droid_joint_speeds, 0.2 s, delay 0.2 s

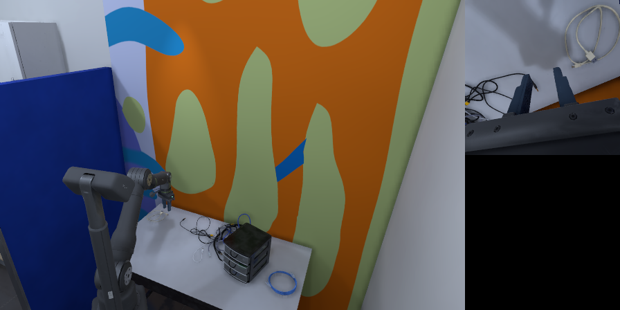R joints 27 56 57 0 66 34, 631 -315 126, 0 0 -100, 87 48 0, 36. Camera -946 -96 1227, 84 -35 -42, -37 -93 4

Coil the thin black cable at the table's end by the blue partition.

[0.15, -0.05, 0.01, 0.00, 0.04, 1.78, 0.67]
